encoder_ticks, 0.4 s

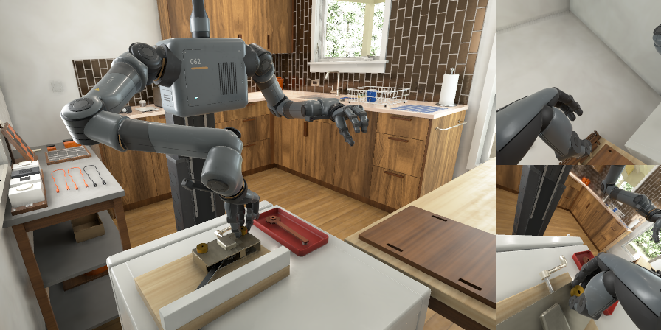R joints 42 54 -54 96 102 -76 -84, 485 -156 78, 1 0 -100, -53 85 -1, 17, tips 16 30 123, 25 62 125, 6 64 125, -13 41 61. L joints -26 42 -3 135 38 -12 0, 508 249 255, 70 -30 -65, -60 26 -76, 48, tips 17 -15 124, 26 -79 125, 6 -79 125, -13 -40 66. Torso joints 781. Camera 1047 -506 482, -78 53 -33, 57 82 -4
2529,2657,1434,3138,3211,1178,1098,17,16,30,123,25,62,125,6,64,125,-13,41,61,1753,2527,2016,3586,2475,1912,2053,48,17,-15,124,26,-79,125,6,-79,125,-13,-40,66,781

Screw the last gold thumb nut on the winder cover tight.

2371,2789,1467,3356,2965,1527,1684,3,18,35,122,25,58,123,6,60,123,-13,42,58,1753,2525,2015,3586,2473,1911,2052,48,17,-15,124,26,-79,125,6,-79,125,-13,-40,66,781
